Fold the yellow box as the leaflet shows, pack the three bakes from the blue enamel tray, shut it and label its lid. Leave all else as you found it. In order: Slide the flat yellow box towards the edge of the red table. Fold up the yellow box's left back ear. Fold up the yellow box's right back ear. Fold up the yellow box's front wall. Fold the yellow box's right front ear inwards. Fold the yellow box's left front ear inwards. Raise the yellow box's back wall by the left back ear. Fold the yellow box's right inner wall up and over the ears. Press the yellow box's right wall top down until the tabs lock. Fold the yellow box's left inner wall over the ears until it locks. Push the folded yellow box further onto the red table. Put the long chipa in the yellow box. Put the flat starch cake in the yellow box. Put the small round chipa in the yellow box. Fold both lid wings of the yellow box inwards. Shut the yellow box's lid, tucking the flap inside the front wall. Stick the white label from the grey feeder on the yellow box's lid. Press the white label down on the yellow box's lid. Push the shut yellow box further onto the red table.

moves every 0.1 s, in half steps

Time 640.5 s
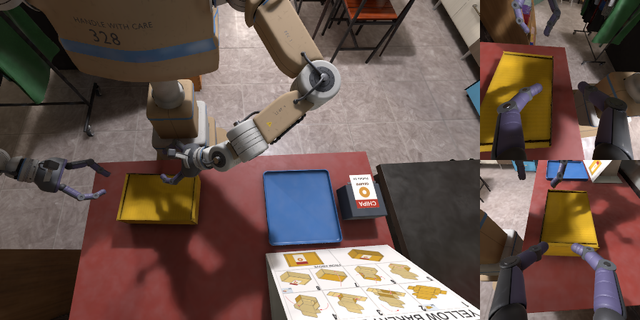C568 R408664294579562500501500400037t500473646i500526646e318597334 L452659308421560511500481598058t500538646i500463647e548602338

B503514500
B506526500
B508536500
B510546499
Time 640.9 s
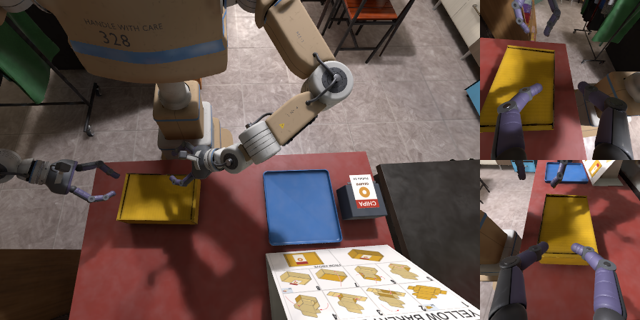C568 R415664293579561500501500400037t500473646i500526646e328597332 L459659307421561511500481598058t500538646i500463647e558602337

B512555499
B514560500
B515565500
B515565499
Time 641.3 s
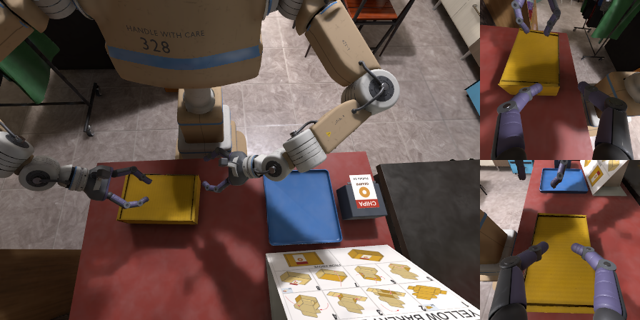C568 R443664289579562500500500400037t500473646i500526646e353597328 L487659303421560511500481598058t500538646i500463647e583602332

B514564499
B514563500
L501498504 B513556500
B511548500
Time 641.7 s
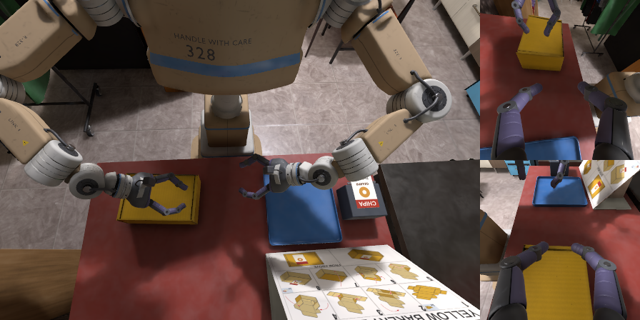C568 R469663285579562500500500400037t500473646i500526646e379597325 L514659299421560512500481598058t500538646i500463647e608602328

B509540500
B507530500
B504518499
hold
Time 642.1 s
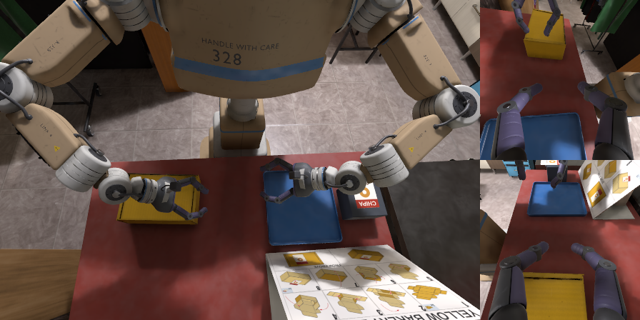C568 R482663283579562500500500400037t500473646i500526646e392597323 L526659297421560512500481598058t500538646i500463647e622602326

hold
hold
hold
hold
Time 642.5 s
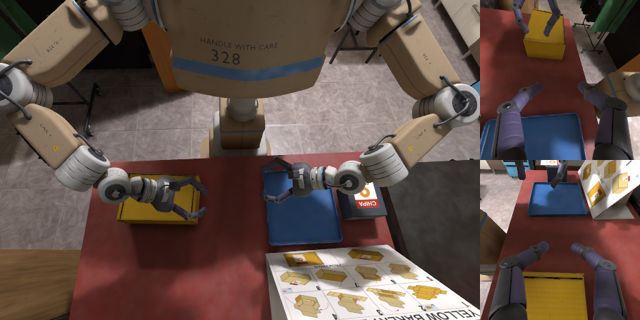C568 R482664283579562500500500400037t500473646i500526646e392597323 L526659297421560512500481598058t500538646i500463647e622602326

hold
hold
hold
Rt500501500i500499500 L516498507494500500500
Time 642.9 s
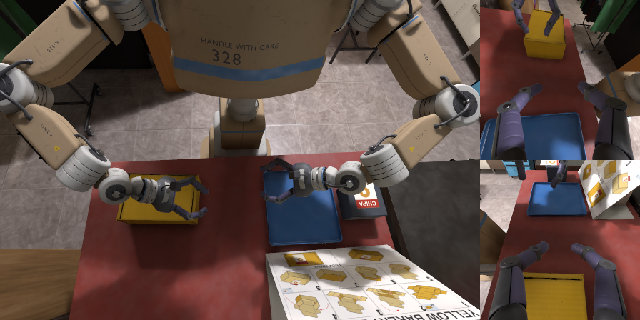C568 R482664283579562500500500400037t500473646i500526646e392597323 L526659297421560512500481598058t500538646i500463647e622602326

Ri500499500 L533500510489500500500t500499500i500501500
Rt500506498i500493498 L555500515482498499500t500495499i500506499
Rt500505500i500496500 L572500518477498497500t500497500i500503500
Rt500501500i500499500 L592502523470498496500t500493499i500509499
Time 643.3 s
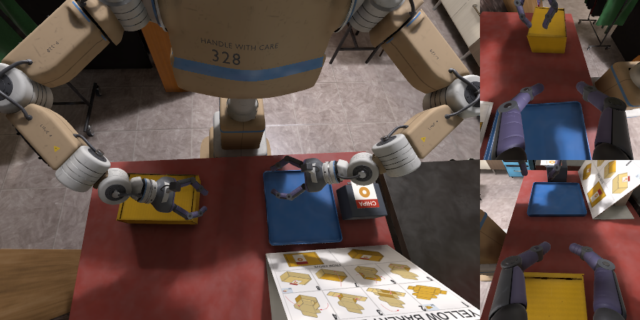C568 R482664282579562500500500400030t500476645i500523646e392597323 L534660298422562505499491600053t500535646i500466646e632601334

Rt500506499i500491498 L605504525466498497500t500500501i500500501
Rt500504500i500497500 L611504527463498497500t500496499i500506499
Ri500497501 L613506527462498496500t500499500i500501500
Rt500503501i500499502 L611506527462498496500t500499500i500500501
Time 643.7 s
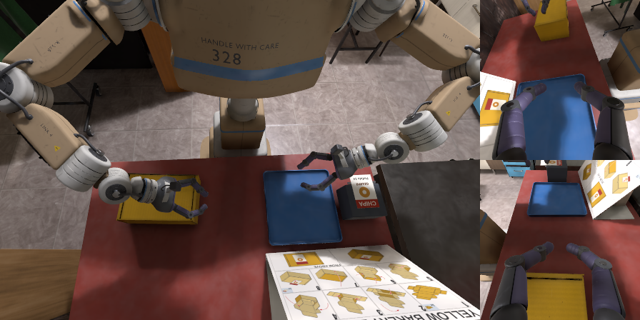C568 R482664283579562500500500400020t500482646i500518646e392597323 L560661303424563485497520598044t500531645i500471646e647597355

Rt500504501i500497501 L609506526463498497500i500499501
Rt500505500i500495500 L609504526463498497500t500497500i500505500
Rt500505500i500494500 L610504525463498497500t500497500i500503500
Rt500505500i500495500 L612506526462498496500t500493499i500510498
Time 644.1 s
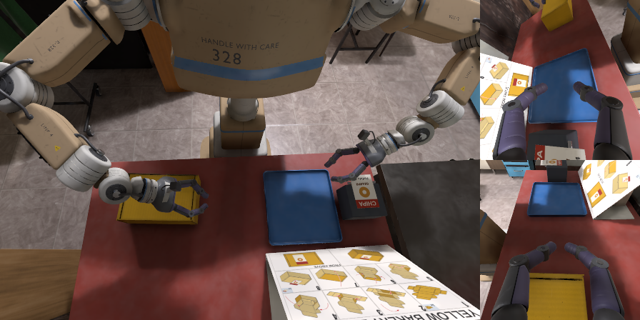C568 R482664283579562500500500400011t500487646i500514647e392597323 L584663308425558467496546589040t500529646i500472647e654590376

Ri500495500 L609506526462498496500t500497500i500501500
Rt500507497i500490496 L608506525463498497500t500496499i500507498
Rt500501500i500499500 L608506525463498497500t500501501i500499501
Ri500500501 L591506522467498499500t500498500i500504500
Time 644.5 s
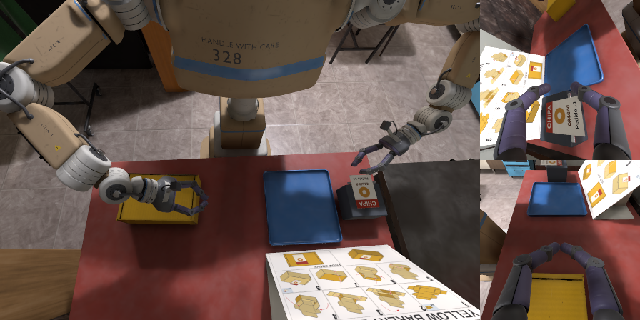C568 R482664283579562500500500400000t500492645i500507645e392597322 L607664313427549451497568573031t500525645i500478645e654584386

L572504518473498499500t500501501i500499501
L550502512482498499500t500499500i500499500
L528500508487498499500
L511500506
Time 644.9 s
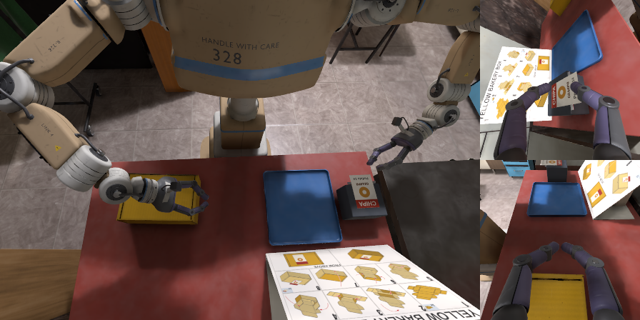C568 R482664283579562500500500400002t500490646i500510647e392597322 L619665315428542445497578563032t500525646i500477646e654585387

hold
hold
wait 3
R497498503 L496496501
R496498501
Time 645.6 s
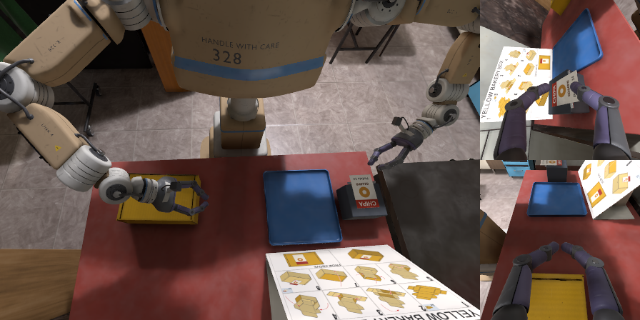C568 R482664283579562500500500400002t500490646i500509647e392597322 L620665315429541443497579562032t500525646i500476646e654585387

hold
R497498503
hold
L497498503497500500500i500501500
L494506503492500500500i500500501
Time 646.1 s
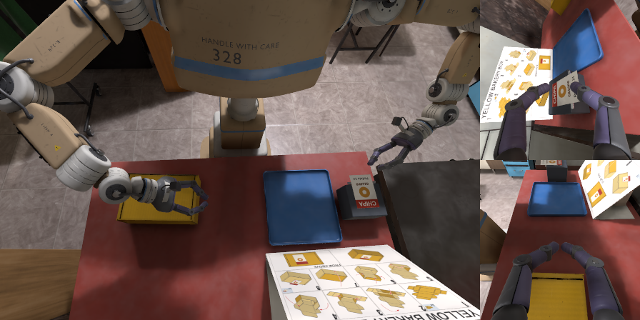C568 R482664283579562500500500400002t500490646i500509647e392597323 L619665315429541443497579561032t500525646i500476646e654586386

L493518504484500499500i500500501
L490532507475498497500t500496499i500506499
L487542507465498496500t500497500i500503500
L484550504458498497500t500494499i500509497
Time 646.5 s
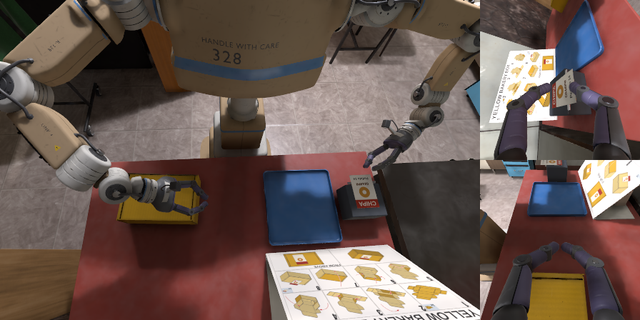C568 R482664283579562500500500400002t500490646i500509647e392597323 L618671316429532437498588547026t500522645i500479646e653596381

L480550503456498499500t500498500i500501500
L482534496469498500500t500496499i500507498
L487518485483498500500t500499501i500500501e470560504
L491510475490498499500t500496499i500507498
